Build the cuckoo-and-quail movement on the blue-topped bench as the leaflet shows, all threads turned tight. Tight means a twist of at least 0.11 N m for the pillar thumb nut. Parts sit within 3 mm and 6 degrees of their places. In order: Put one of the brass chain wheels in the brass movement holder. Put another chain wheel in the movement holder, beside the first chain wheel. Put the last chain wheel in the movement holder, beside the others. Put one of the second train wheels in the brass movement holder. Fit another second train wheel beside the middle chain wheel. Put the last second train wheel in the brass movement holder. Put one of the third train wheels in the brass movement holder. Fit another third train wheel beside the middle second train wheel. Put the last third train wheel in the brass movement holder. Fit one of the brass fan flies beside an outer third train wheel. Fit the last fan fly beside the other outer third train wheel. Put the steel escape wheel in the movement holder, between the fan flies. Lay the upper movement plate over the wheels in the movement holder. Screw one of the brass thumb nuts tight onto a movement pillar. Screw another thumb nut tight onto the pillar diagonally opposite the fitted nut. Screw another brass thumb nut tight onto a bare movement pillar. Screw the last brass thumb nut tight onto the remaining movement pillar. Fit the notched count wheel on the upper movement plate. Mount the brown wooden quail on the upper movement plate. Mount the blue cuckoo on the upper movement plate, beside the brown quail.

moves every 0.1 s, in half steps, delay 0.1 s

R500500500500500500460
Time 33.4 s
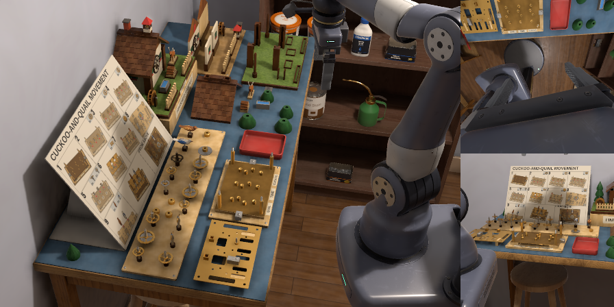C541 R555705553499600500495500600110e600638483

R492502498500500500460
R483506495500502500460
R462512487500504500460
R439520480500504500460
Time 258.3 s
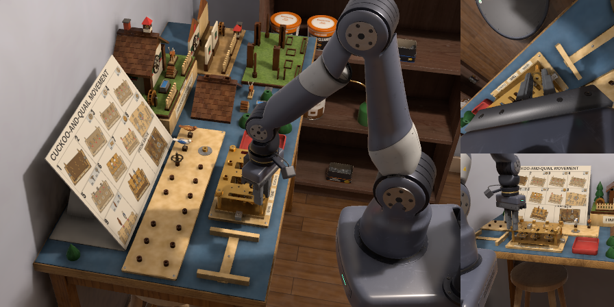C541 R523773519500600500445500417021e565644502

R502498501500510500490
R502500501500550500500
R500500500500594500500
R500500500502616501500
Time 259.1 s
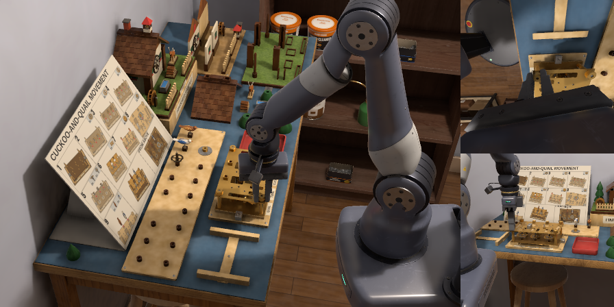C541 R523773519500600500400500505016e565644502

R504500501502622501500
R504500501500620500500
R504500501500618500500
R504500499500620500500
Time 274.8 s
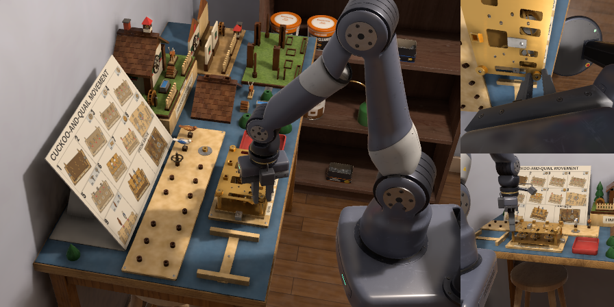C541 R523773519500600500595500532021e565644503

R502500501500378500500
R502500501500380500500
R500500500498380499500
R500498500498378499500
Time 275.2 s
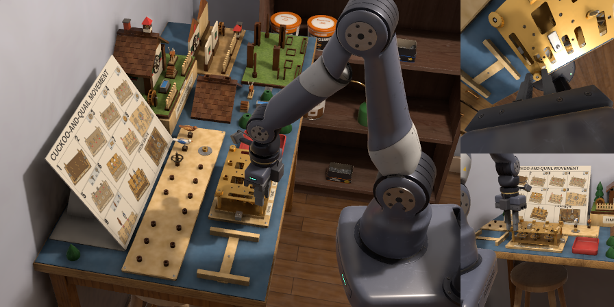C541 R523773519500600500535500594021e565644503

R500498500500378500500
R502500501500382500500
R502500501498380499500
R502500501498378499500
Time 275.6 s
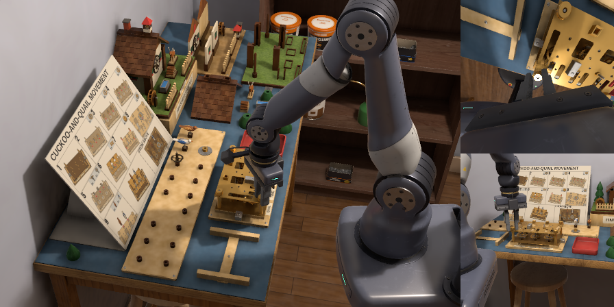C541 R523773519500600500458500591021e565644503

R500500500500380500500
R500500500500378500500
R500498500500378500500
R500498500500382500500
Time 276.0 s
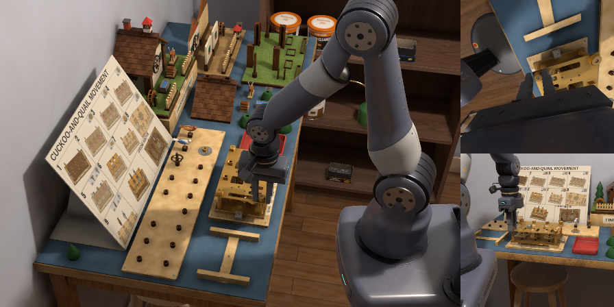C541 R523773519500600500401500511021e565644503

R500500500498382499500
R502500501498380499500
R501500502500386500500
R500500500500430500500
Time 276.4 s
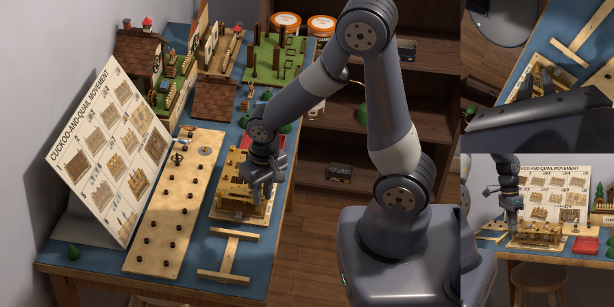C541 R523773519500600500428500430021e565644503

R500500500
hold
R502498501499500502500
hold
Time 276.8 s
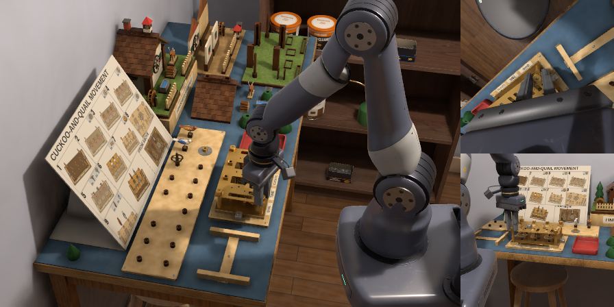C541 R523773519500600500444500417021e565644503

R500500500500500500500
R500500500500508500479
R500500500500550500500
R502500501500596500500
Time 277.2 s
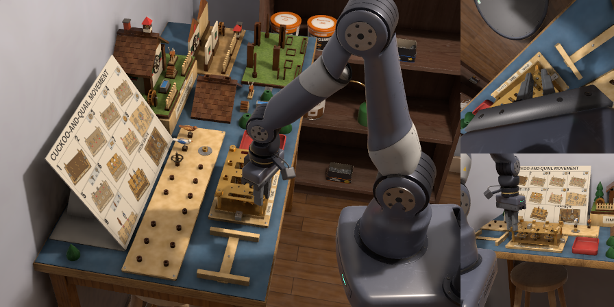C541 R523773519500600500439500421016e565644503

R500500500500616500500
R502500501500620500500
R502500501500622500500
R502500501500622500500
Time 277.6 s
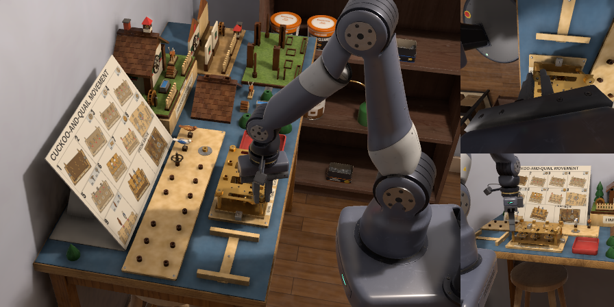C541 R523773519500600500400500493015e565644503

R502500501501622498500
R504500501501620498500
R504500501502618499500
R504500499502620499500
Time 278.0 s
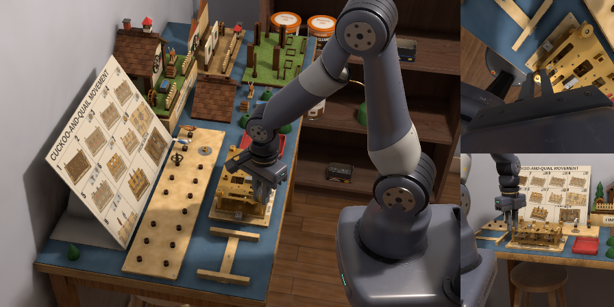C541 R522773519500600500426500567015e565644503

R504500499500620500500
R504498499500622500500
R504498499500618500500
R504498499500618500500
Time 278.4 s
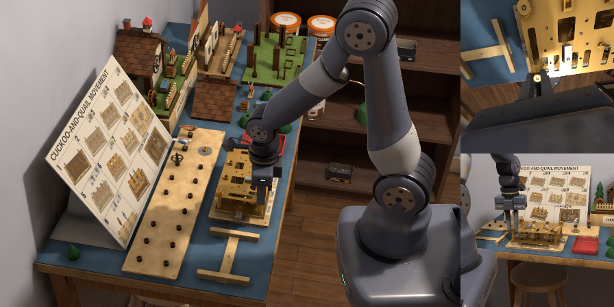C541 R522773519500600500517500599015e565644503

R505498497500620500500
R505500497500624500500
R502500499500620500500
R500500500500620500500
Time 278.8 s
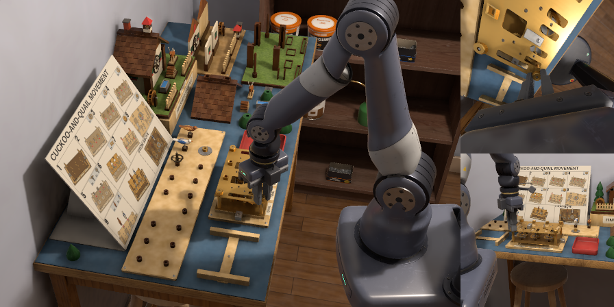C541 R523773519500600500587500549016e565644503

R502498501500622500500
R502498501500624500500
R504500501500622500500
R504500501500612500500
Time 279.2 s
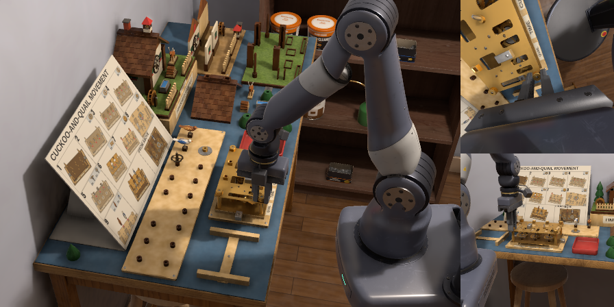C541 R522773519500600500593500463016e565644503

R504500501501574498500
R502500499501528498500
R502500499
R502500499500500500500
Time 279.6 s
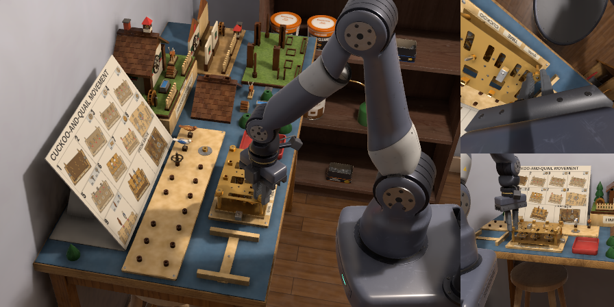C541 R523773519500600500568500427016e565644503

R502500499500504500500
R502500499500524500500
R502500499500542500500
R502500499500534500500
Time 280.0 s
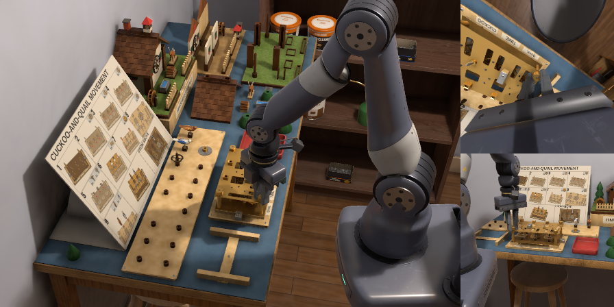C541 R522773519500600500559500419016e565644503

hold
hold
R502500499498502499510
R502500499498502499508
